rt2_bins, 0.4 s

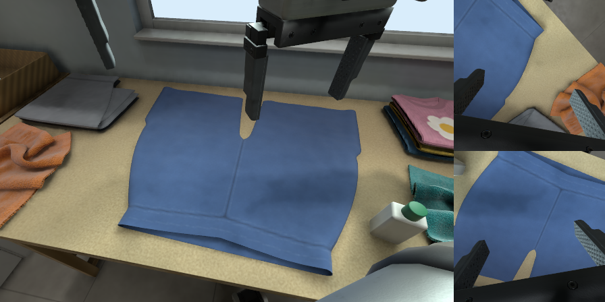R 288 -183 258, 0 0 -100, 0 100 0, 110. L 395 82 294, 0 0 -100, 0 100 0, 110. Base. Head -20 48. Camera 114 -27 402, 63 -23 -74, -34 -94 0

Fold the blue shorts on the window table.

0 128 128 128 128 128 128 0 128 128 128 128 128 128 0 128 128 131 128 128
